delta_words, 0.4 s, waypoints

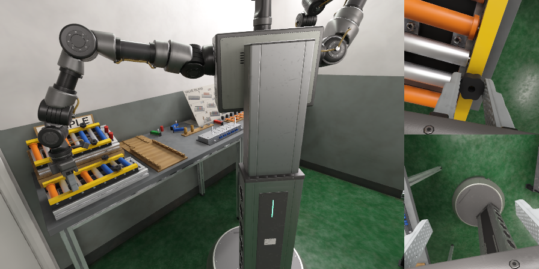R 502 102 1094, 0 100 0, 79 0 -61, 110. L -514 428 629, 0 100 0, 72 0 -69, 29. Base. Camera 525, -3 38 93, 100 7 0

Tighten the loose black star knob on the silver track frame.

R right 0 L left 1 ccw 7 open 10 B500500500
